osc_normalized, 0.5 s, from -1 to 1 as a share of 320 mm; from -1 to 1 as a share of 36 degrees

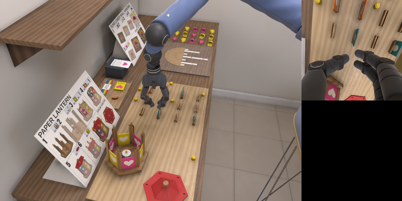R 754 -167 930, -7 -1 -100, -98 -20 7, 11, tips 0 -18 176, 15 16 178, -15 16 178. Base. Camera 551 764 1742, 18 -75 -64, -97 -25 1

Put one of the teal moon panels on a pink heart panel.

[-0.019, -0.138, -0.135, -0.004, 0.014, -0.287, 0.85, 0.000, 0.000, 0.000, 0.000, 0.000, 0.000, 0.000, 0.000, 0.000, 0.000, 0.000, 0.001]
